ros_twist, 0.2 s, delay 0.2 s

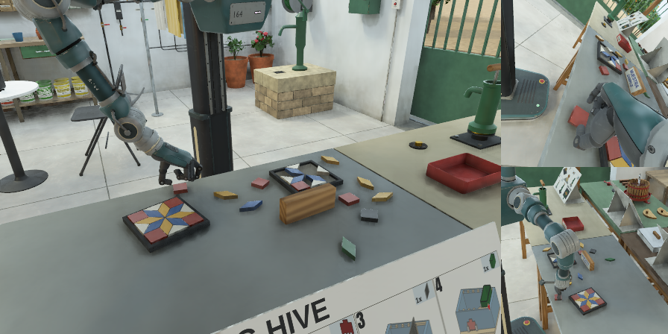R 153 -296 820, 0 1 -100, 47 88 1, 31, tips 15 16 108, 16 79 108, 6 44 74, -10 40 66, -21 39 59. Base. Camera 956 -732 1312, -68 59 -45, 67 75 -3

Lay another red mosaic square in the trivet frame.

twist: {linear: {x: -0.008, y: -0.019, z: -0.052}, angular: {x: 0.00, y: 0.00, z: 0.00}}
gripper: {position: 0.027}
thumb: {thumb_x: 0.003, thumb_y: 0.016, thumb_z: -0.005}
index: {index_x: 0.003, index_y: -0.021, index_z: 0.000}
middle: {middle_x: 0.000, middle_y: 0.000, middle_z: 0.000}
ring: {ring_x: 0.000, ring_y: 0.000, ring_z: 0.000}
little: {little_x: 0.000, little_y: 0.000, little_z: 0.000}
cmd_vel: {linear: {x: 0.000, y: 0.000}, angular: {z: 0.00}}
